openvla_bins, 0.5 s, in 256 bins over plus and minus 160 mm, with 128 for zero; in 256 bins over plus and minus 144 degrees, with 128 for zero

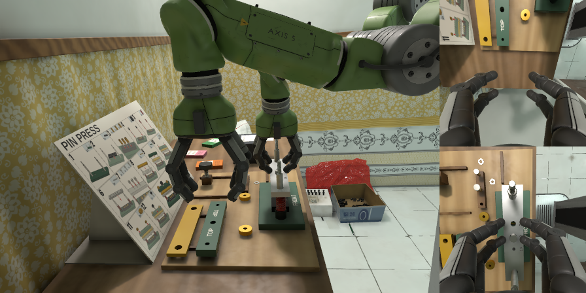R 140 41 810, 12 83 55, 99 -5 -14, 24, tips 18 -20 147, 18 20 146, -18 20 147, -18 -21 147. L -13 66 531, 8 95 31, 99 -4 -14, 52, tips 18 34 147, 18 -34 147, -18 -34 146, -18 34 147. Base. Camera 420, -9 -95 -31

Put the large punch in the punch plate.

106 111 141 129 127 128 56 128 127 128 128 130 127 128 129 128 128 126 128 128 128 128 128 128 128 107 128 128 128 128 128 128 128 128 128 128 128 128 128 128 128
